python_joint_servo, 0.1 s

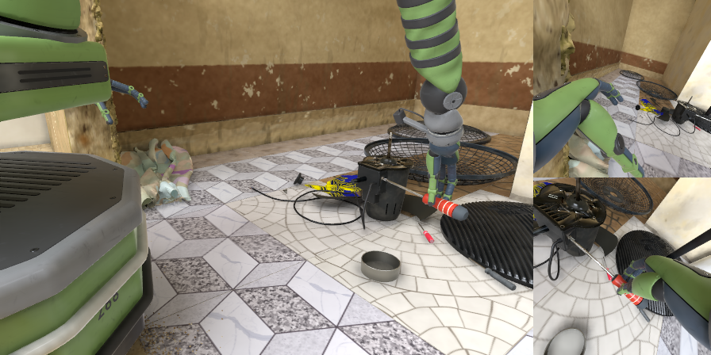R joints 63 61 2 72 12 7 -40, 433 -792 144, -15 13 -98, 78 -60 -20, 19, tips 21 68 140, 23 103 143, 6 100 145. L joints 10 64 4 116 -53 -50 34, 569 -5 306, -1 -77 -64, -95 22 -24, 118, tips 15 27 141, 23 -110 144, 6 -110 144. Torso joints 17. Camera -340 -573 452, 93 17 -33, 18 -98 0
right.servo_j([1.107, 1.063, 0.043, 1.248, 0.201, 0.123, -0.696])
right.gripper.move(0.019)
right.move_thumb(0.021, 0.068, 0.140)
right.move_index(0.023, 0.103, 0.143)
right.move_middle(0.006, 0.100, 0.145)
left.servo_j([0.182, 1.118, 0.073, 2.017, -0.921, -0.871, 0.598])
left.gripper.move(0.118)
left.move_thumb(0.015, 0.027, 0.141)
left.move_index(0.023, -0.110, 0.144)
left.move_middle(0.006, -0.110, 0.144)
torso.move(0.017)

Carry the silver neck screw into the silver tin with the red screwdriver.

right.servo_j([1.414, 1.124, 0.444, 1.470, -0.114, -0.378, -0.766])
right.gripper.move(0.004)
right.move_thumb(0.023, 0.090, 0.130)
right.move_index(0.023, 0.089, 0.144)
right.move_middle(0.006, 0.087, 0.144)
left.servo_j([0.182, 1.121, 0.072, 2.015, -0.921, -0.872, 0.596])
torso.move(0.018)
